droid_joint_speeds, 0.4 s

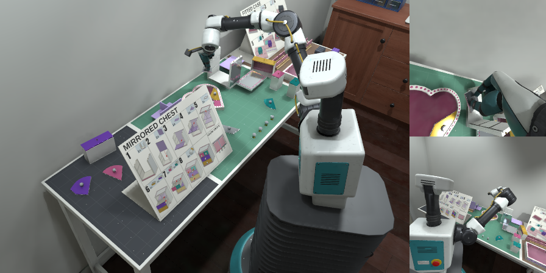R joints -16 137 75 -80 63 -121, 511 -541 132, -21 -12 -97, 53 -85 -1, 2, tips 15 34 124, 16 59 125, 7 44 65, -10 42 58, -22 41 53. Torso joints 195. Base. Camera 325 794 997, 10 -71 -70, -99 -16 3

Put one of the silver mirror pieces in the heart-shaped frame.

[0.18, -0.13, 0.41, -0.26, -0.24, -0.06, 1.00, 0.000, 0.000, 0.000, 0.000, 0.000, 0.000, 0.000, 0.000, 0.000, 0.000, 0.000, 0.000, 0.000, 0.000, 0.000, 0.000, 0.000, 0.000, 0.000]
